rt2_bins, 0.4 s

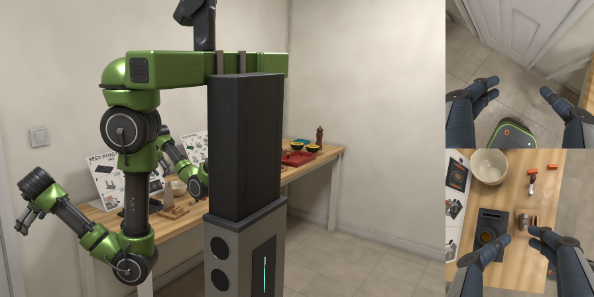R 634 -347 1017, 1 -35 -94, -97 -24 8, 27, tips 0 -23 145, 12 22 147, -12 22 146. L 492 322 1051, 56 13 -82, 39 -91 12, 66, tips 0 42 145, 12 -41 147, -12 -41 146. Base. Camera -647 771 1560, 61 -76 -24, -78 -62 0

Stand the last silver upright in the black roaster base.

0 125 120 116 127 127 113 200 128 128 128 128 128 128 128 128 128 128 128 128 128 128 128 121 128 128 128 128 128 128 128 128 128 128 128 128
